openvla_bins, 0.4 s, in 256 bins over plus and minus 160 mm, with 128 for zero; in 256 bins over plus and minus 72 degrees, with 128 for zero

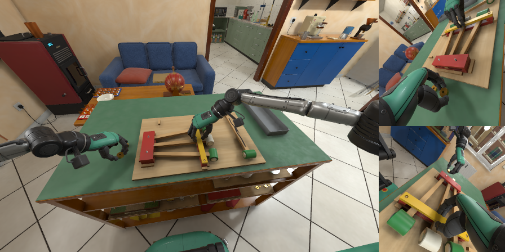R 43 53 555, -8 71 70, -99 5 -16, 18, tips 15 31 124, 24 63 126, 7 64 125, -10 43 56, -22 42 51. L -276 113 498, 1 69 73, -55 61 -57, 20, tips 16 -30 124, 23 -65 125, 6 -65 125, -10 -42 57, -22 -42 51. Base. Head -8 37. Camera 484, 2 -71 -71

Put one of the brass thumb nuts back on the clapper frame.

128 128 128 128 128 128 9 128 128 128 128 128 128 128 128 128 128 128 128 128 128 128 146 104 107 128 92 92 12 127 127 127 128 128 128 128 128 128 128 127 127 128 128 128 128 128 128 128 128
